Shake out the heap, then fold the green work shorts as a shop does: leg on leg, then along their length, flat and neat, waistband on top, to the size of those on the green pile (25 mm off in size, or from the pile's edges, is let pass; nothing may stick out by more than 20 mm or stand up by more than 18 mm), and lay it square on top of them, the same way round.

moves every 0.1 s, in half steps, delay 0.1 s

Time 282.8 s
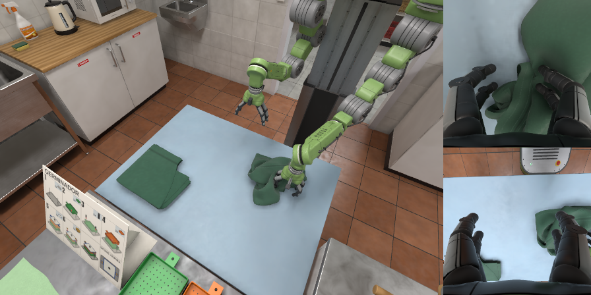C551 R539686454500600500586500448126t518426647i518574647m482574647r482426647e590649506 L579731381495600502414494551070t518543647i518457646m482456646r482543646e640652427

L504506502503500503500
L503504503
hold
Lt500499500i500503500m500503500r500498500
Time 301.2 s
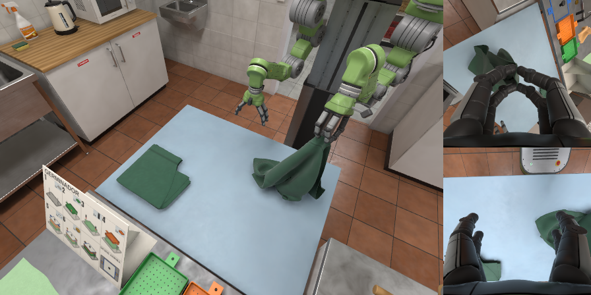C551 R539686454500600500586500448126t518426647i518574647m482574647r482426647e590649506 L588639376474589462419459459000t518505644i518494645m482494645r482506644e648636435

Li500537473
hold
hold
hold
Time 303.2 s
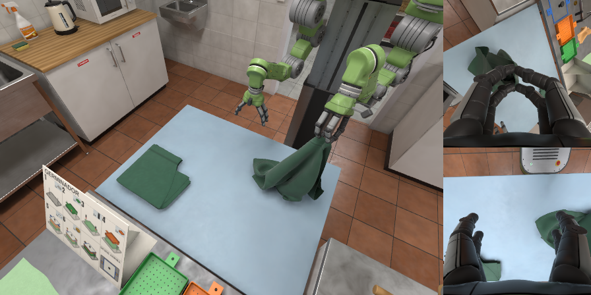C551 R539686454500600500586500448126t518426647i518574647m482574647r482426647e590649506 L589639376474588461419458459000t517502643i518491647m482492647r482504643e649637435

L499468498489492513500
L499466498488492514500
L502466499488490514500
L502468499488490514500
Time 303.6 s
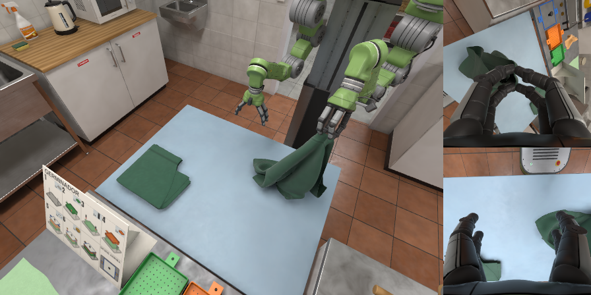C551 R539686454500600500586500448126t518426647i518574647m482574647r482426647e590649506 L588632375468581451427446458000t517502643i518491647m482492647r482504643e648639436

L502466499488490514500
L500466500488490514500
L500466500488492514500
L500466500488492514500
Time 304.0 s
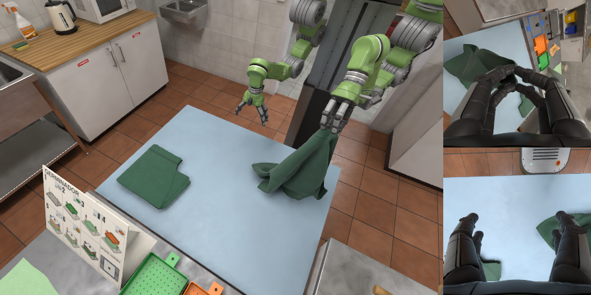C551 R539686454500600500586500448126t518426647i518574647m482574647r482426647e590649506 L588626374464574443435436458000t517502643i518491647m482492647r482504643e647641437

L500466500488490514500
L502468499489490516500
L501464497489492516500
L498452497489494516500
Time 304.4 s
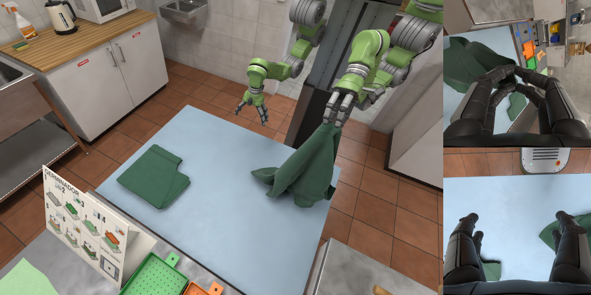C551 R539686454500600500586500448126t518426647i518574647m482574647r482426647e590649506 L587619373461565435445426460000t517501642i518491647m482492647r482504643e646643438

L495444496489496516500
L496444493489496516500
L496444493489496516500
L497444495487496517500
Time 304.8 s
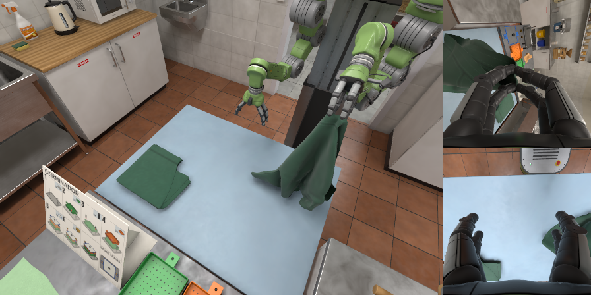C551 R539686454500600500586500448126t518426647i518574647m482574647r482426647e590649506 L586607372456554429456418465000t517501642i518491647m482493646r482504643e643641436

L497444495487496517500
L496446493489496516500
L496444493489496516500
L496444493489496516500
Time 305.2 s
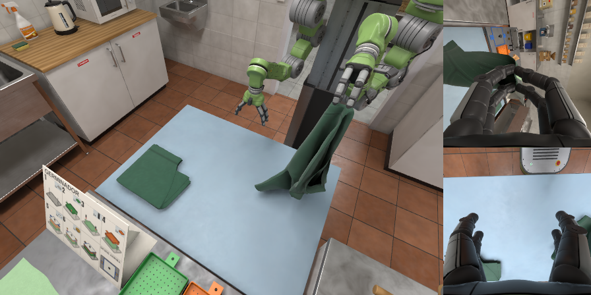C551 R539686454500600500586500448126t518426647i518574647m482574647r482426647e590649506 L584595370452543423467410471000t517501642i518491647m482492646r482504643e639639434

L497442495487496517500m500540471
L497444495487496517500
L497444495487496517500
L497444495489496516500
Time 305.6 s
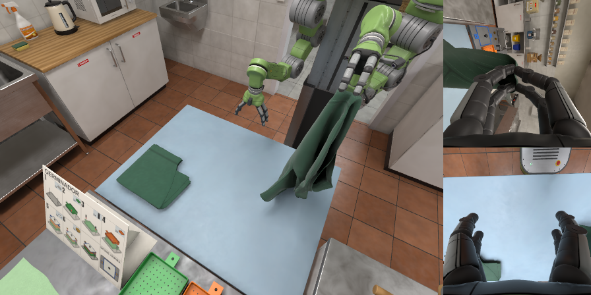C551 R539686454500600500586500448126t518426647i518574647m482574647r482426647e590649506 L582582368450529418480404479000t517501642i518491647m482492647r482504643e635636432

L497444495489496516500
L497446495487496517500
L498458497489498513500
hold
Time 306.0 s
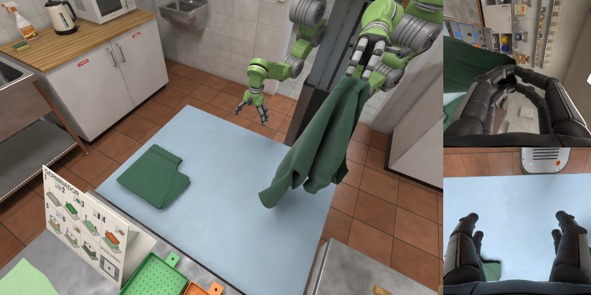C551 R539686454500600500586500448126t518426647i518574647m482574647r482426647e590649506 L581572366450518415490402485000t517501642i518491647m482492647r482504643e632634431

hold
L504498502
hold
hold
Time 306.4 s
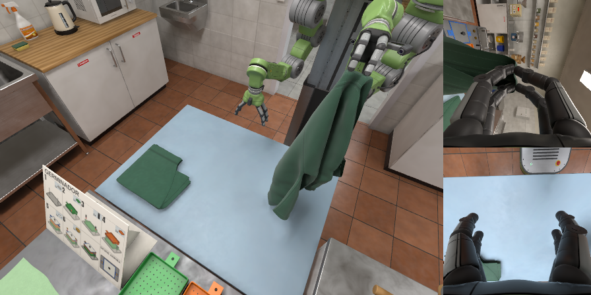C551 R539686454500600500586500448126t518426647i518574647m482574647r482426647e590649506 L581571366450517415491401486000t517501642i518491647m482492647r482504643e631634431

hold
hold
hold
hold
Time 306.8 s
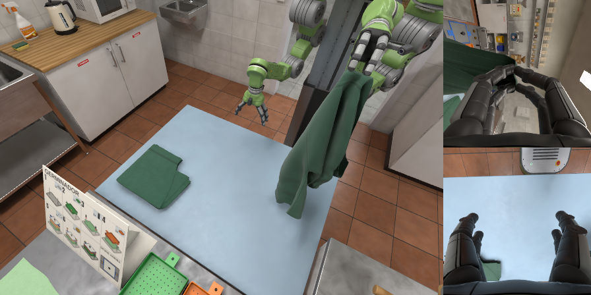C551 R539686454500600500586500448126t518426647i518574647m482574647r482426647e590649506 L581571366450516415491401486000t517501642i518491647m482492647r482504643e631634431

hold
hold
hold
hold
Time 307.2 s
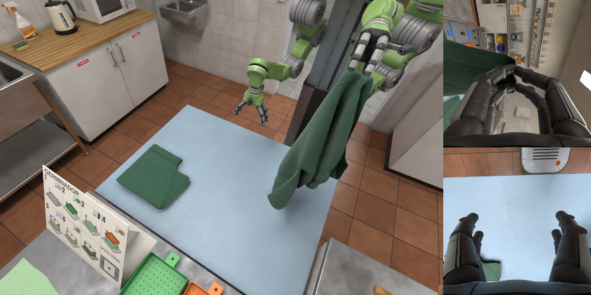C551 R539686454500600500586500448126t518426647i518574647m482574647r482426647e590649506 L581571366450516415491401486000t517501642i518491647m482492647r482504643e631634431

hold
hold
hold
hold
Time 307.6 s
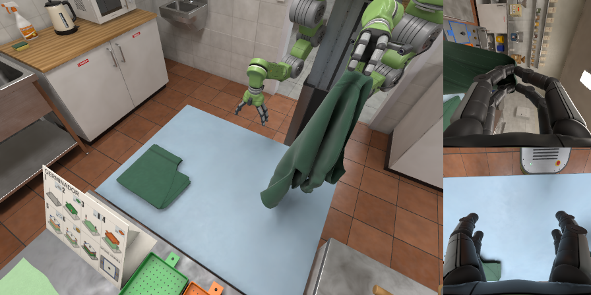C551 R539686454500600500586500448126t518426647i518574647m482574647r482426647e590649506 L581571366450517415491401486000t517501642i518491647m482492647r482504643e631634431

hold
hold
hold
hold
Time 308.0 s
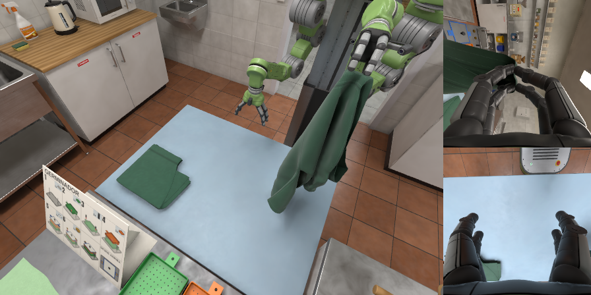C551 R539686454500600500586500448126t518426647i518574647m482574647r482426647e590649506 L581571366450516415491401486000t517501642i518491647m482492647r482504643e631634431

hold
hold
hold
hold
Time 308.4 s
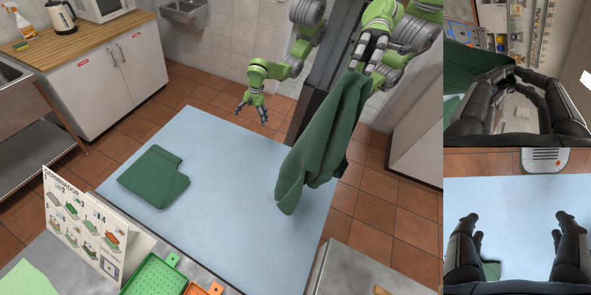C551 R539686454500600500586500448126t518426647i518574647m482574647r482426647e590649506 L581571366450517415491401486000t517501642i518491647m482492647r482504643e631634431

hold
hold
hold
hold
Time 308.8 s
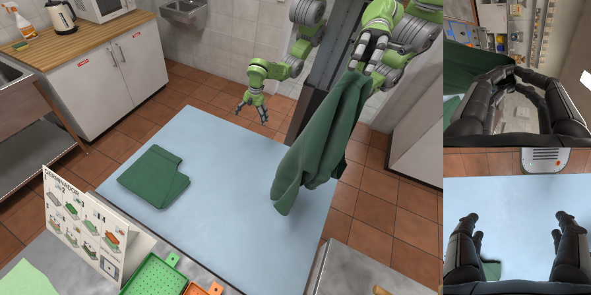C551 R539686454500600500586500448126t518426647i518574647m482574647r482426647e590649506 L581571366450517415491401486000t517501642i518491647m482492647r482504643e631634431

hold
hold
hold
hold
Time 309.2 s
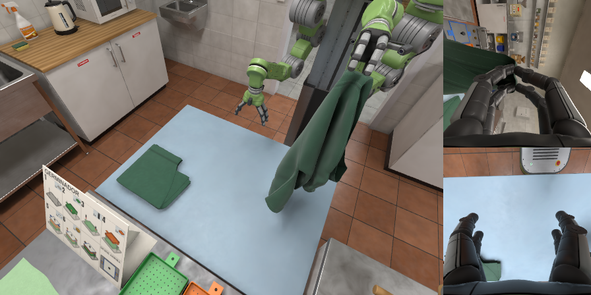C551 R539686454500600500586500448126t518426647i518574647m482574647r482426647e590649506 L581571366450516415491401486000t517501642i518491647m482492647r482504643e631634431

hold
hold
hold
hold
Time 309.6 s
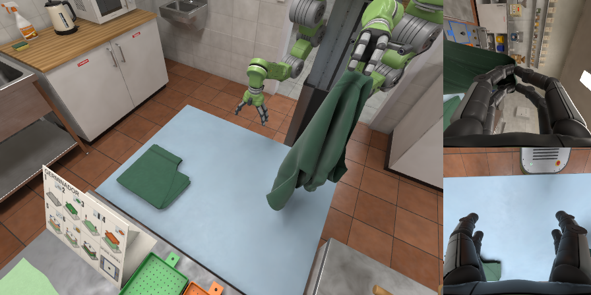C551 R539686454500600500586500448126t518426647i518574647m482574647r482426647e590649506 L581571366450517415491401486000t517501642i518491647m482492647r482504643e631634431

hold
hold
hold
hold
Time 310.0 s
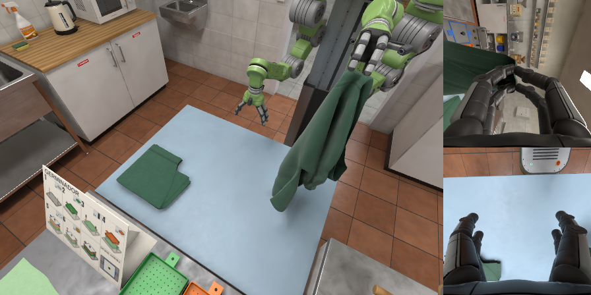C551 R539686454500600500586500448126t518426647i518574647m482574647r482426647e590649506 L581571366450517415491401486000t517501642i518491647m482492647r482504643e631634431

hold
hold
hold
hold
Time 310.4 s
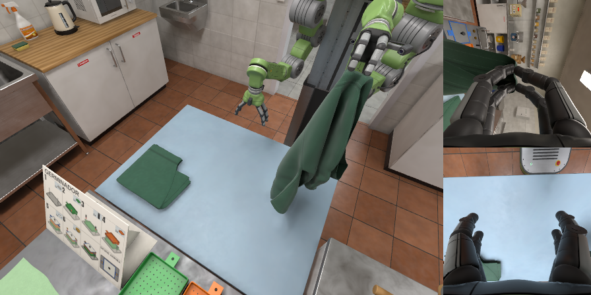C551 R539686454500600500586500448126t518426647i518574647m482574647r482426647e590649506 L581571366450517415491401486000t517501642i518491647m482492647r482504643e631634431

hold
hold
hold
hold
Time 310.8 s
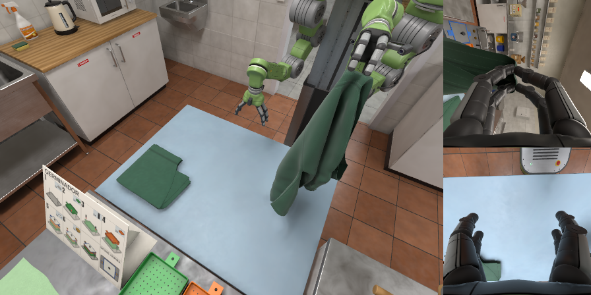C551 R539686454500600500586500448126t518426647i518574647m482574647r482426647e590649506 L581571366450516415491401486000t517501642i518491647m482492647r482504643e631634431

hold
hold
hold
hold
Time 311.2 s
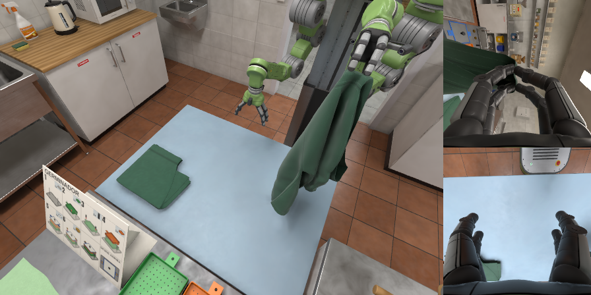C551 R539686454500600500586500448126t518426647i518574647m482574647r482426647e590649506 L581571366450516415491401486000t517501642i518491647m482492647r482504643e631634431

hold
hold
hold
hold
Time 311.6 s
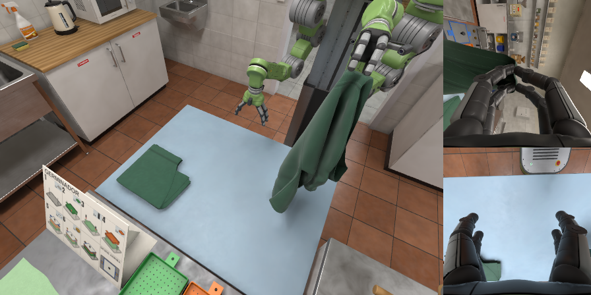C551 R539686454500600500586500448126t518426647i518574647m482574647r482426647e590649506 L581571366450517415491401486000t517501642i518491647m482492647r482504643e631634431

hold
hold
hold
hold
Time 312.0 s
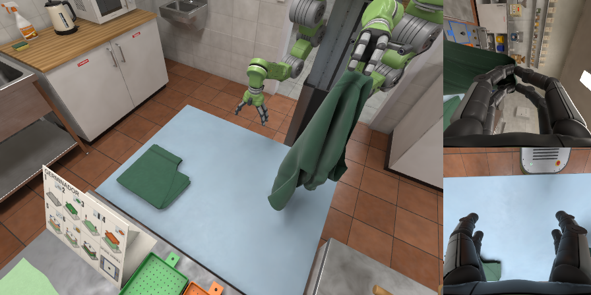C551 R539686454500600500586500448126t518426647i518574647m482574647r482426647e590649506 L581571366450517415491401486000t517501642i518491647m482492647r482504643e631634431

hold
hold
hold
hold
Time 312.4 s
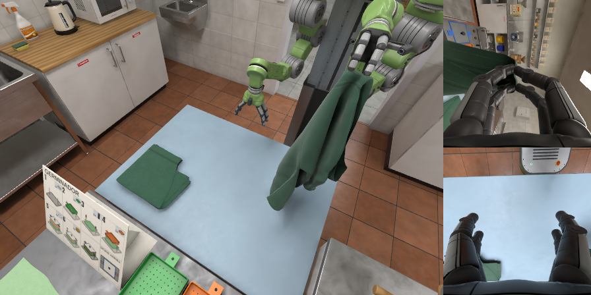C551 R539686454500600500586500448126t518426647i518574647m482574647r482426647e590649506 L581571366450517415491401486000t517501642i518491647m482492647r482504643e631634431

hold
hold
hold
hold
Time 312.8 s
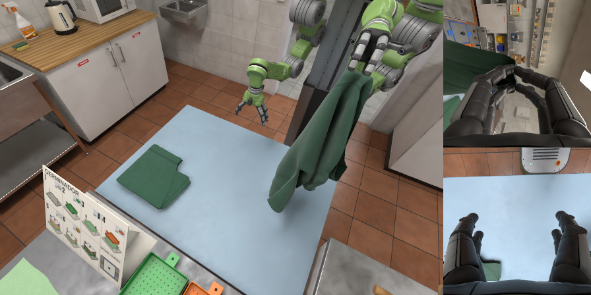C551 R539686454500600500586500448126t518426647i518574647m482574647r482426647e590649506 L581571366450517415491401486000t517501642i518491647m482492647r482504643e631634431

hold
hold
hold
hold
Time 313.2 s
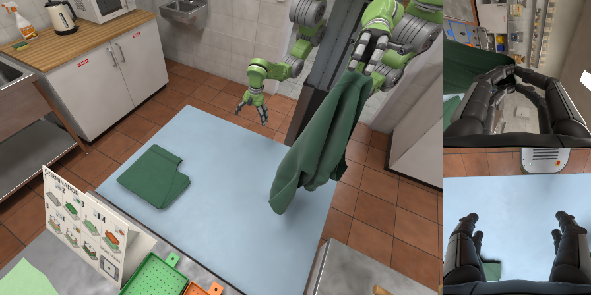C551 R539686454500600500586500448126t518426647i518574647m482574647r482426647e590649506 L581571366450516415491401486000t517501642i518491647m482492647r482504643e631634431

hold
hold
hold
R514486480490496503500 L505496490
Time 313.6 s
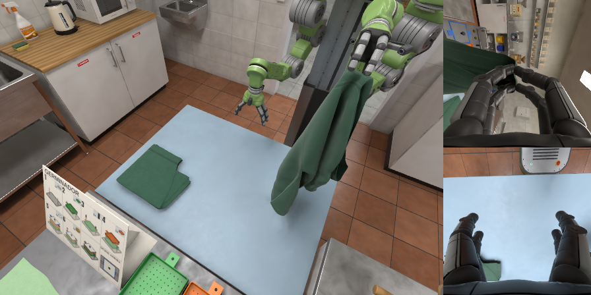C551 R539686454500600500586500448126t518426647i518574647m482574647r482426647e590649506 L581571366450516415491401486000t517501642i518491647m482492647r482504643e631634431

R523474458481490507500 L508496479
R529468447478488506500e504512502 L509494473
R530470449477488505500e503510501 L509494473e503498489
R528470450475488506500e501506502 L510494475e504496479
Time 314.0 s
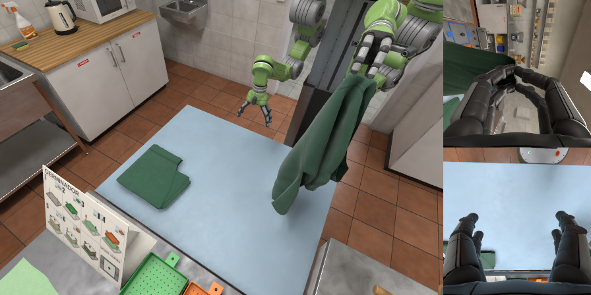C551 R543681445497599487589497454126t518426647i518574647m482574647r482426647e590652507 L582570361450517415491401486000t517501642i518491647m482492647r482504643e632633427

R528470450476488507500 L510494475
R528468450476488507500 L509492476
R525468449475488506500 L509494476
R525470449475488506500 L508494474
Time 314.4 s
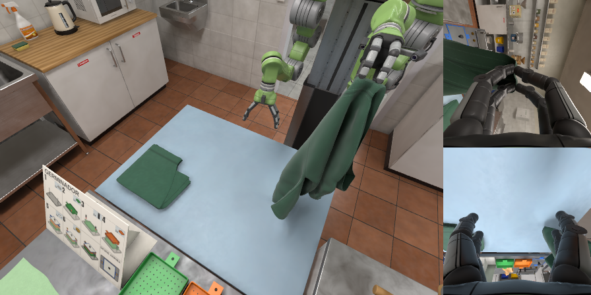C551 R549675434494595470593495463126t518426647i518574647m482574647r482426647e590655506 L583569355450517415491401486000t517501642i518491647m482492647r482504643e633632423

R527470448476488507500 L508494474
R528470450476488507500 L509494476
R528470450475488506500 L511494475
R528470450475488506500 L509494476
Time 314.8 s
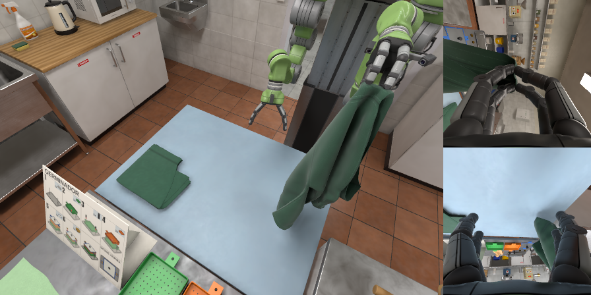C551 R554668422492588454596494473126t518426647i518574647m482574647r482426647e590659505 L584569349450517415491401486000t517501642i518491647m482492647r482504643e634631419

R528470450476488507500 L509494476
R526470451476488507500 L508494474
R525472449475488506500 L508494474
R525472449477488505500 L507494477
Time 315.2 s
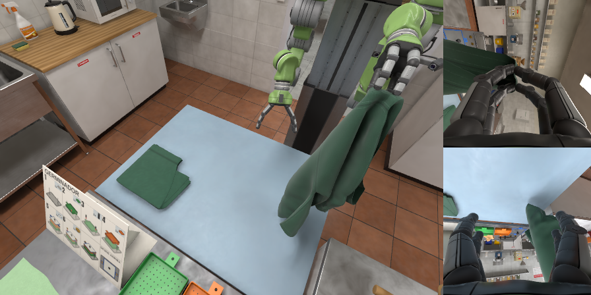C551 R560662410493579439598495482126t518426647i518574647m482574647r482426647e589661503 L586568343450517415491401486000t517501642i518491647m482492647r482504643e636629415

R526470451476488507500 L507494477
R526470451476488507500 L507494477
R526472451475486506500 L509494476
R525470449475488506500 L509492476
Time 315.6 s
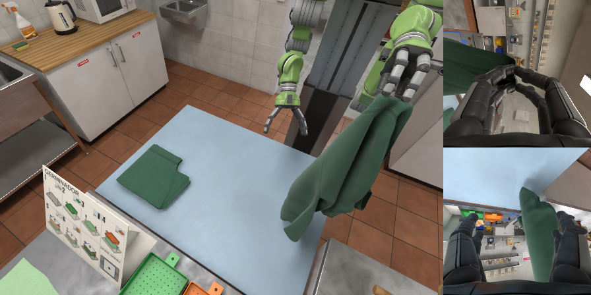C551 R566655397497566425600497493126t518426647i518574647m482574647r482426647e588663500 L587567336450517415491401486000t517501642i518491647m482492647r482504643e637628411

R524472455478490506500 L509494476
R516482472486492504500 L506498487
L503496498
R500500504498500501500
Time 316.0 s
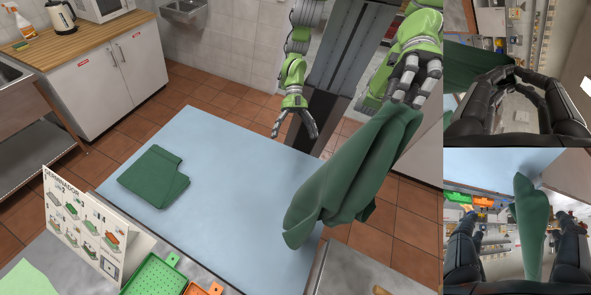C551 R569651390499558418600500499126t518426647i518574647m482574647r482426647e588664498 L588567332450517415491401486000t517501642i518491647m482492647r482504643e638627409

hold
R500498504
R501498502
hold
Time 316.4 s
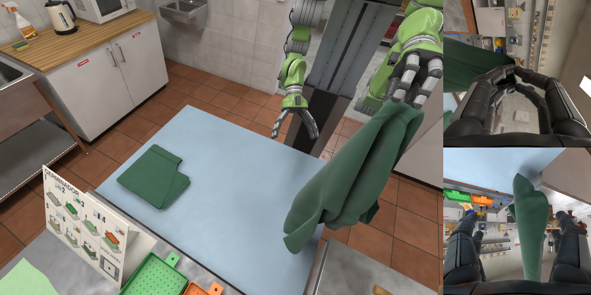C551 R569651390499557418600500499126t518426647i518574647m482574647r482426647e588664498 L588566333450516415491401486000t517501642i518491647m482492647r482504643e638627409

hold
hold
hold
hold
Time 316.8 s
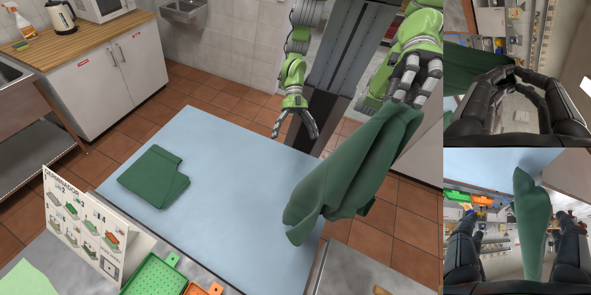C551 R569651390499558418600500499126t518426647i518574647m482574647r482426647e588664498 L588567333450517415491401486000t517501642i518491647m482492647r482504643e638627409

L496482509506498506500
L494468513513496511500
L492462517514496512500
L490462515516496511500
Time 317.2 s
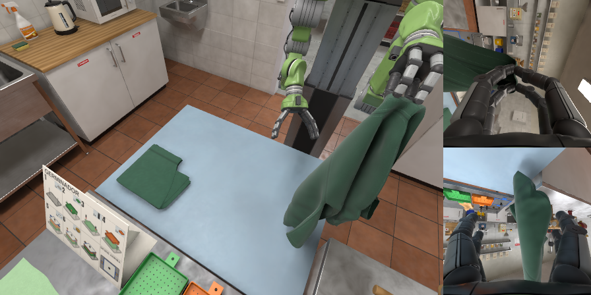C551 R569651390499558418600500499126t518426647i518574647m482574647r482426647e588664498 L586562334450520416497402479000t517501642i518491647m482492647r482504643e635621408

L490460515516496511500
L493462516514496512500
L493462516516496514500
L493460516517496513500
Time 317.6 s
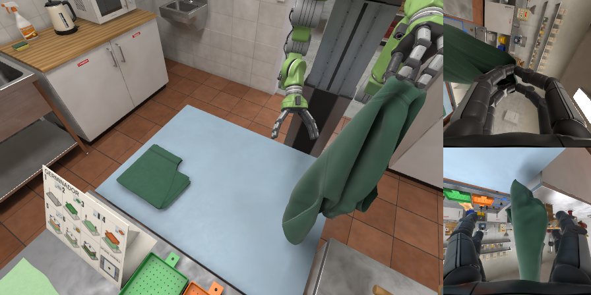C551 R569651390499558418600500499126t518426647i518574647m482574647r482426647e588664498 L585555336451525416505405469000t517501642i518491647m482492647r482504643e631611407

L493462516516496511500
L492466514514494512500
L494476513515494517500
L495490510516492518500
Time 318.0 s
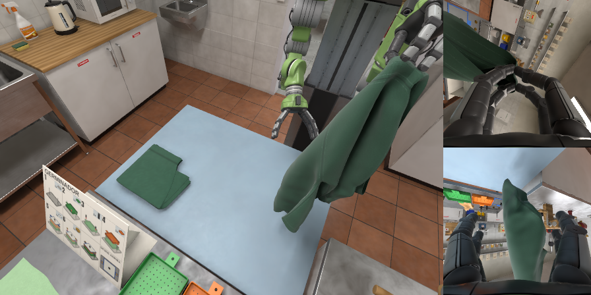C551 R569651390499558418600500499126t518426647i518574647m482574647r482426647e588664498 L582548339452530418516410458000t517501642i518491647m482492647r482504643e628602407

L498496508515492521500
L498498508515492521500
L498498508515490521500
L496498509517490520500
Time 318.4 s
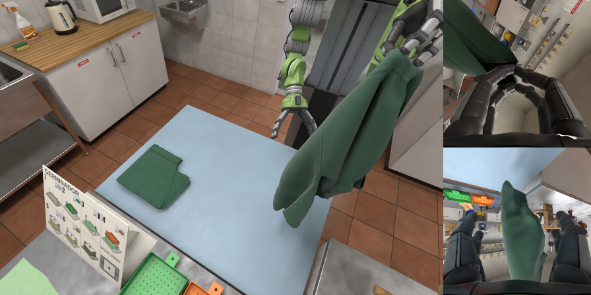C551 R569651390499558418600500499126t518426647i518574647m482574647r482426647e588664498 L581548340452532418531419450000t517501642i518491647m482492647r482504643e627601407

L496496509517492520500
L496496509515492521500
L496496509515490521500
L496496509515490521500
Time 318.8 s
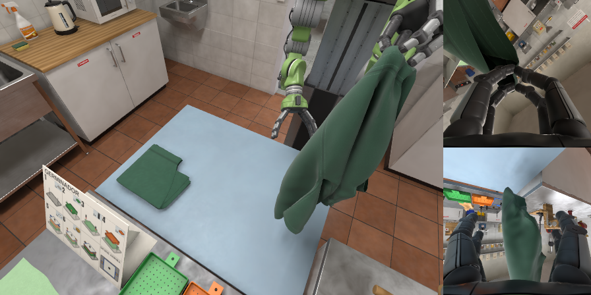C551 R569651390499558418600500499126t518426647i518574647m482574647r482426647e588664498 L580548341452535419546432443000t517501642i518491647m482492646r482504643e625599408

L498498508515490521500
L498498508514492519500
L500496507509496511500
hold
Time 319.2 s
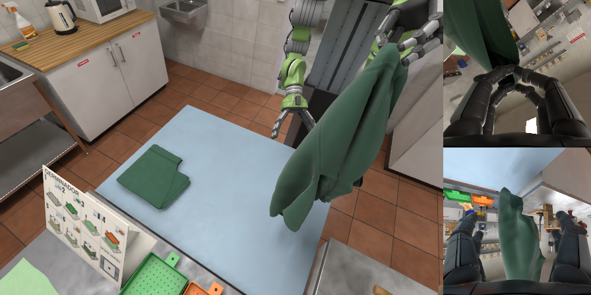C551 R569651390499558418600500499126t518426647i518574647m482574647r482426647e588664498 L579548343453537420559446440000t517501642i518491647m482492646r482504643e624598408

L502498503501500502500
hold
hold
hold
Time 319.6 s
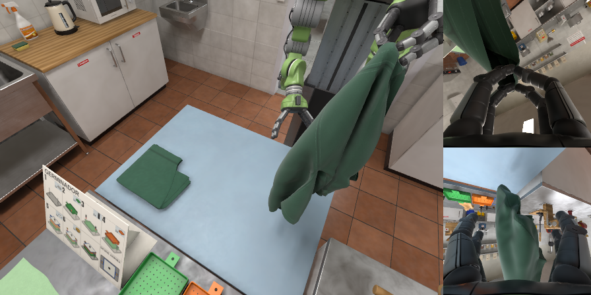C551 R569651390499558418600500499126t518426647i518574647m482574647r482426647e588664498 L579548343452537420559447440000t517501642i518491647m482492646r482504643e624598408

hold
hold
L505496504
hold
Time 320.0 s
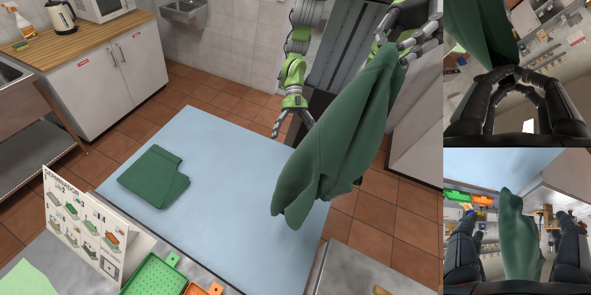C551 R569651390499558418600500499126t518426647i518574647m482574647r482426647e588664498 L579548343452537420559447440000t517501642i518491647m482492646r482504643e624598408

hold
hold
hold
hold
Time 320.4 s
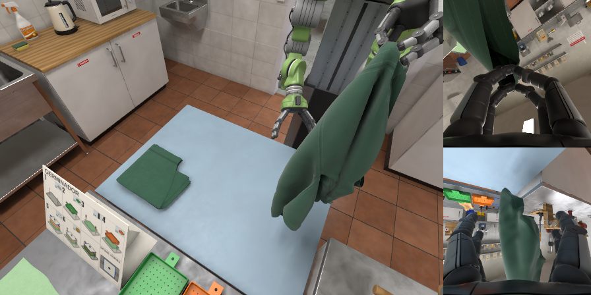C551 R569651390499558418600500499126t518426647i518574647m482574647r482426647e588664498 L579548343452537420559447440000t517501642i518491647m482492646r482504643e624598408

hold
hold
hold
hold
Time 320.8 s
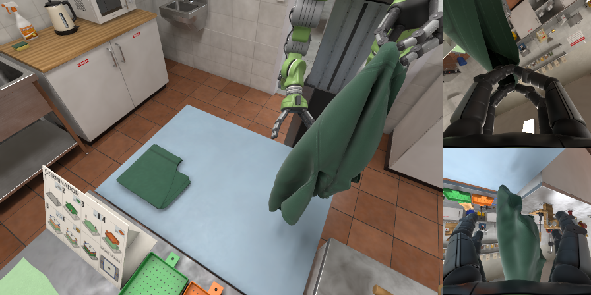C551 R569651390499558418600500499126t518426647i518574647m482574647r482426647e588664498 L579548343452537420559447440000t517501642i518491647m482492646r482504643e624598408

hold
hold
hold
hold
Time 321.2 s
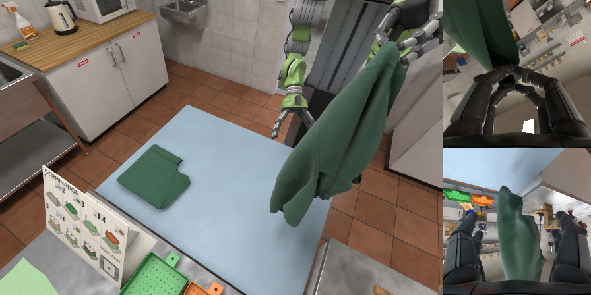C551 R569651390499558418600500499126t518426647i518574647m482574647r482426647e588664498 L579548343452537420559447440000t517501642i518491647m482492646r482504643e624598408

hold
hold
hold
hold
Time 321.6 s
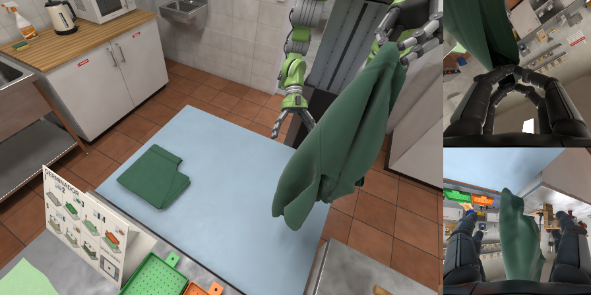C551 R569651390499558418600500499126t518426647i518574647m482574647r482426647e588664498 L579548343452537420559447440000t517501642i518491647m482492646r482504643e624598408

hold
hold
hold
hold
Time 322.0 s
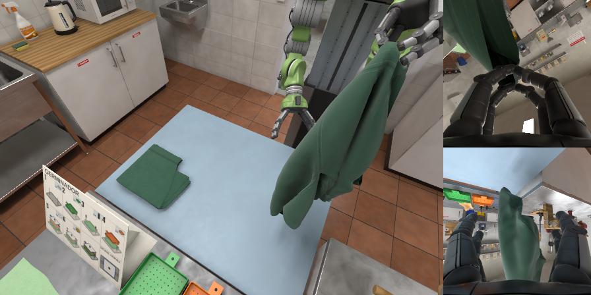C551 R569651390499558418600500499126t518426647i518574647m482574647r482426647e588664498 L579548343452537420559447440000t517501642i518491647m482492646r482504643e624598408

hold
hold
hold
hold
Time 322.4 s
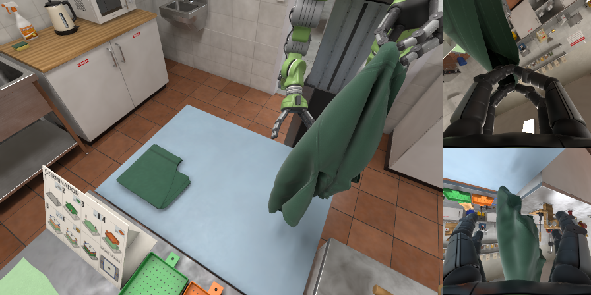C551 R569651390499558418600500499126t518426647i518574647m482574647r482426647e588664498 L579548343452537420559447440000t517501642i518491647m482492646r482504643e624598408

hold
hold
hold
hold
